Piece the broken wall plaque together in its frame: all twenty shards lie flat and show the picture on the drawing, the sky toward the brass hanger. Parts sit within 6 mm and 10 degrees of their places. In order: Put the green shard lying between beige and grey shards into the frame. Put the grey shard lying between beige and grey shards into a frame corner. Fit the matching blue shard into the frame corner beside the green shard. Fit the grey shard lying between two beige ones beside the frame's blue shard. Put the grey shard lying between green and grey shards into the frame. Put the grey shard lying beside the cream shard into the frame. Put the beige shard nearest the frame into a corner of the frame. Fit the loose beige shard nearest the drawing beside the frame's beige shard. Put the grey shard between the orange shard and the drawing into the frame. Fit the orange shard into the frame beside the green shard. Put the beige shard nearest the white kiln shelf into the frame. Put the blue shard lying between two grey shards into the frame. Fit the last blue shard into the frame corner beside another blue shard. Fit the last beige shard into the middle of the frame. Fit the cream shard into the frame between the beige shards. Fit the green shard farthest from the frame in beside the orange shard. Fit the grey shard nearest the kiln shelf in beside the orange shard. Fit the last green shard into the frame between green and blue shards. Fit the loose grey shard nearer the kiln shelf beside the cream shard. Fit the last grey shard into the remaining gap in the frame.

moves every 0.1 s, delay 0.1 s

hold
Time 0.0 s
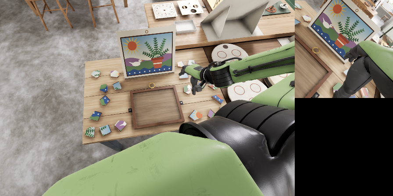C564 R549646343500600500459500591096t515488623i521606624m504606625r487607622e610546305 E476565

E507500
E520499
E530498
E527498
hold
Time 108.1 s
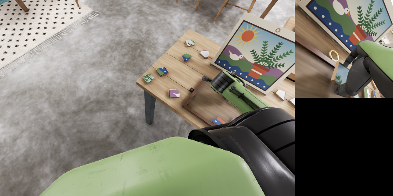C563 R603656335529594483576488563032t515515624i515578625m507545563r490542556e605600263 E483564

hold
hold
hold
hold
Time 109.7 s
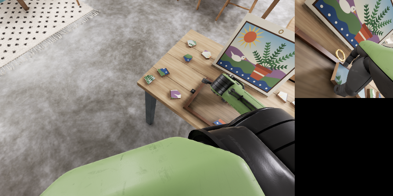C563 R603660334527595482577490564032t515515624i515578625m507545563r490542556e605601261 E483564

R501501500
R502500500
R502500500
hold
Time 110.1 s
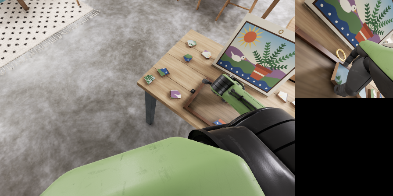C563 R604661334527595483577490564032t515515624i515578625m507545563r490542556e605601261 E483564

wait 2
R501500500
R501501500
R501501500499500500500
R500501500t501509499i501491499r500501500
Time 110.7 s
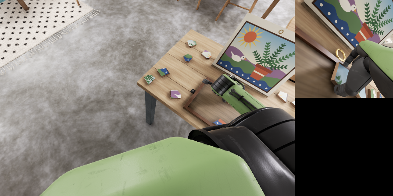C563 R604661334527595483577490564032t515515624i515578625m507545563r490542556e605601261 E483564

Rt500503500i500497500r500501500
Rt500499500i500501500r500499500
Rt500498500i500502500r500499500
Rt500497500i500504500
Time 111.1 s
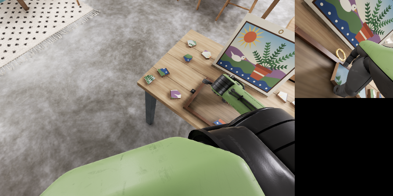C563 R605661334527594482577490564034t515513624i515578625m507545563r490542556e605601261 E483564

hold
Rt500499500
hold
hold
Ri501501500
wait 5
R499500501
hold
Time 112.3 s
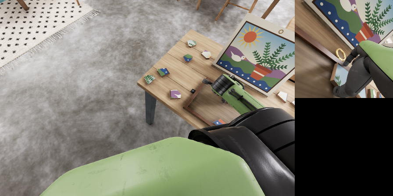C563 R605661334527594482577490564038t515511624i515582625m507545563r490542556e605601261 E483564

hold
hold
R500495500500500499500i500499500
R499490500501499498500
R499489500502495499500m500499504r500499503
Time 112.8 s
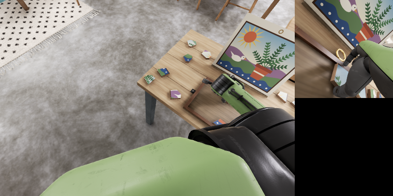C563 R604661334528594482577490564038t515511624i515582625m507545563r490542556e604601261 E483564

R499493501503489500500t500498500i500503500m500500506r500499505
R497495502504483501500m500500506r500498506
R492495501504477502500m500500506r500499506
R485496500502472504500m500499505r500499505
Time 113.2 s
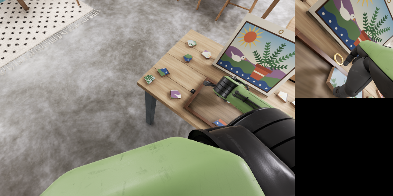C563 R604657335531595490566486573039t515510624i515584625m507544568r490541560e610594260 E483564

R479498498499470505500r500500504
R474500495497470506500m500500502
R471501492494472507500
R473502490493476507500
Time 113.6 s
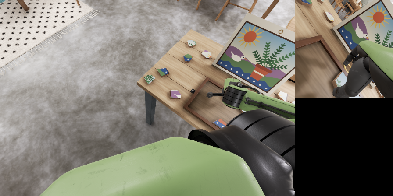C563 R596656335526596502532489594040t515509624i515585625m507543573r490540566e620575263 E483564

R477503490493481506500
R483503492495487504500
R489502495496491502500
R495500497
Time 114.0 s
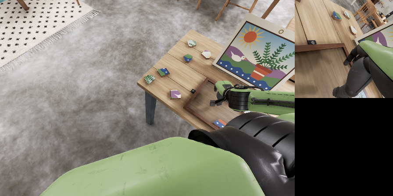C563 R586657331518598500504499600041t515509624i515585625m507544574r490540566e622562272 E483564

hold
hold
hold
B497500496
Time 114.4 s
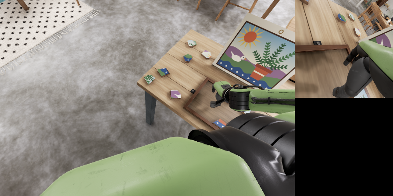C563 R585657330518598499500501600041t515509624i515585625m507544574r490540566e622559274 E483564

B486500483
B472501465
R502499496 B460502452
R502499495 B452502444
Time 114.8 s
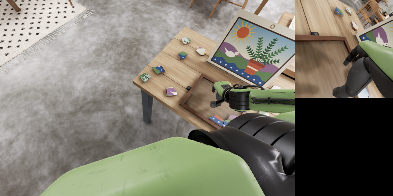C564 R585657330518598498500502600041t515509624i515585625m507544574r490540566e624559269 E483564

B449502440
B452502441
B460502448
R499500501 B472501463
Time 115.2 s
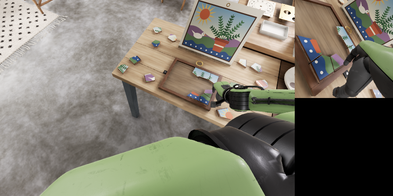C563 R585657331517598499500501600041t515509624i515585625m507544574r490540566e623559271 E483564

B486500483
hold
R497501504499500500500
hold
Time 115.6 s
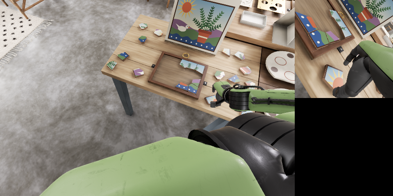C563 R585657331517598499500501600041t515509624i515585625m507544574r490540566e622560275 E483564

hold
R501499498
hold
hold
